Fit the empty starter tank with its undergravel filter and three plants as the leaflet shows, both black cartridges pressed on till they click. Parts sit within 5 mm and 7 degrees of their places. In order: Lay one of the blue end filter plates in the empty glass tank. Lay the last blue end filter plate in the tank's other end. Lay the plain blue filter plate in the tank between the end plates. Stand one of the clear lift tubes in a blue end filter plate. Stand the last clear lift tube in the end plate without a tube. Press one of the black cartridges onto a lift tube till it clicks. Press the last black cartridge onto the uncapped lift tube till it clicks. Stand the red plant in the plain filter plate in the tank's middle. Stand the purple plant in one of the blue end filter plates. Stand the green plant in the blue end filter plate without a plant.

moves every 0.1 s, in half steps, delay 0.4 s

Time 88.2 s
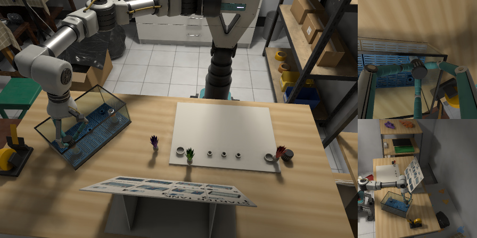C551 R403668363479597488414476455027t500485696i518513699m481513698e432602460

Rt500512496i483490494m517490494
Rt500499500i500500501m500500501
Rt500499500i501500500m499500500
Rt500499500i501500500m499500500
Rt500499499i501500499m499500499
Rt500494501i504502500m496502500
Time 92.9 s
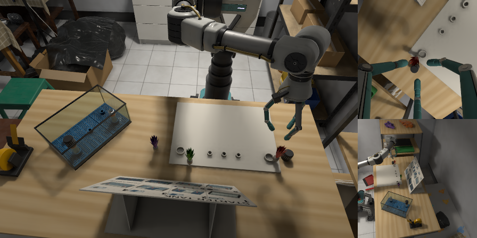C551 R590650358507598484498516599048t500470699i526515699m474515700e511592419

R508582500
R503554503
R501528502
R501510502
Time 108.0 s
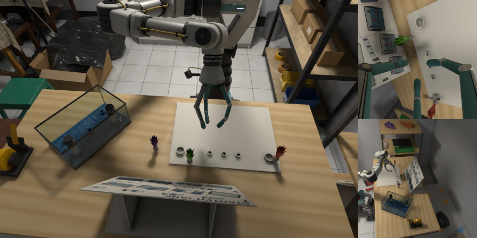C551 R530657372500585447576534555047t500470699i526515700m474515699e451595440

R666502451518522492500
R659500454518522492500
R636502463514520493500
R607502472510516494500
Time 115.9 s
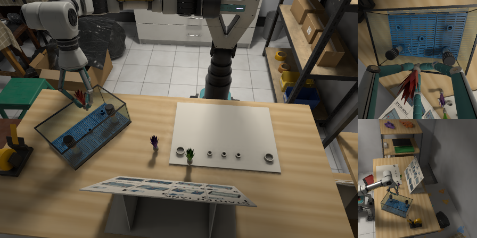C551 R416647387498597474593512536016t500484699i511506699m487508699e418603492

R501502502500500502500
hold
hold
R504496501
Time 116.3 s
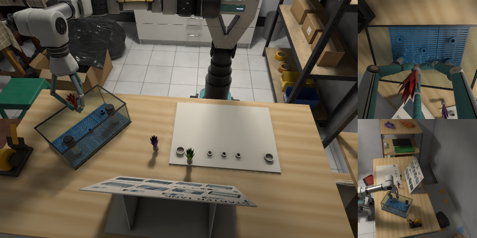C551 R409653389497597478593511535016t500484699i511506699m487508699e418604492

hold
hold
R506494501
hold
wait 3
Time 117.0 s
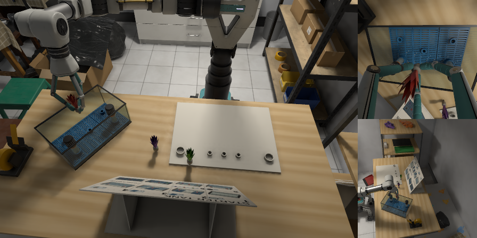C551 R409653389497597478593511536016t500484699i511506699m487508699e418604492

R501514502
R501534502500500498500
R501564504
R501586502
R501598502
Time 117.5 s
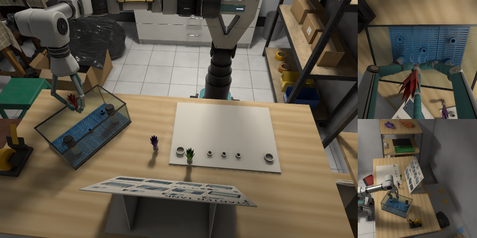C551 R409653389497597478593511536016t500484699i511506699m487508699e418604492

R501598502
R501586502
R503568503
R503542503
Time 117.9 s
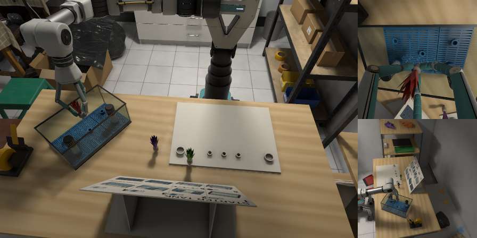C551 R409663389498598478593510536016t500484699i511506699m487508699e418606493

R503520503
hold
hold
hold
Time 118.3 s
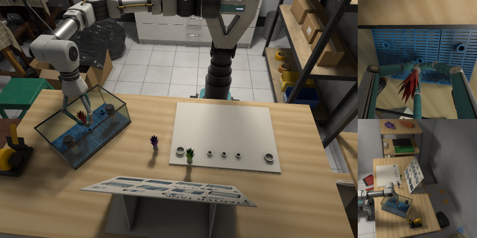C551 R409677389498598478593510536016t500484699i511506699m487508699e417610494

hold
R501500502
R501504502
R501508502
R503510503
R504512501
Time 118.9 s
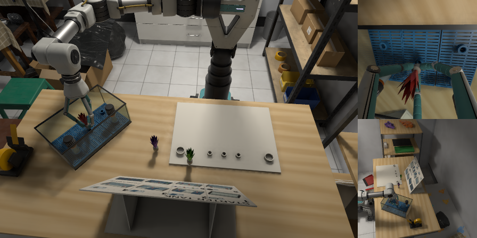C551 R409679389498597478593510536016t500484699i511506699m487508699e417611495

R504512501
R502512500
R501510502
R503510503500500500500
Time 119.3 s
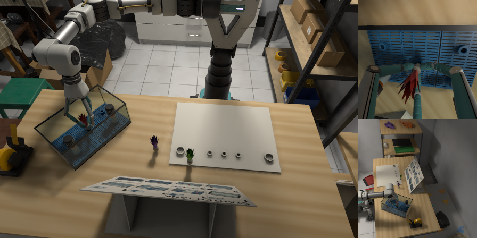C551 R409680389498597478593510536016t500484699i511506699m487508699e417611495

R503510503
hold
hold
hold
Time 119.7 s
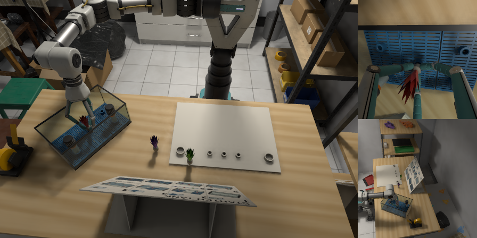C551 R409683389498598478593510536016t500484699i511506699m487508699e417612495

hold
hold
Rt500505498i495496498m506495498
Rt500500501i500500501m500500501
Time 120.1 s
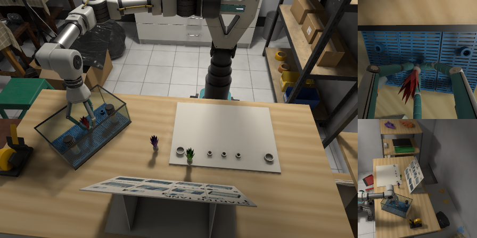C551 R409684389498598478593510536016t500484699i511506699m487508699e417612495

Rt500499500i501501500m499501500
Rt500499500i501501500m499501500
Rt500498499i502501499m498501499
Rt500497500i502501500m498501500
Rt500492500i510506500m493504500
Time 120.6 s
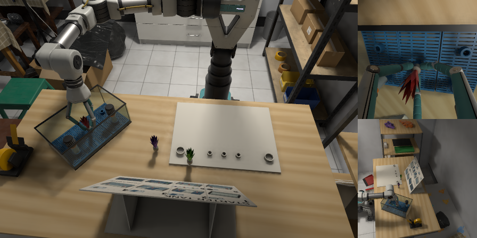C551 R409684389498598478593510536018t500483699i512506700m486508700e417612495

Rt500491500i511506500m492505500
Rt500494500m493504500
hold
R502486500i501501500
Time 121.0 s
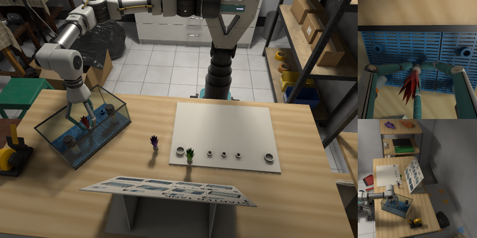C551 R409685389498598478593510536024t500480699i514508699m484510699e417612495

R502468500
R502440500e502482492
R503410503
R503384503
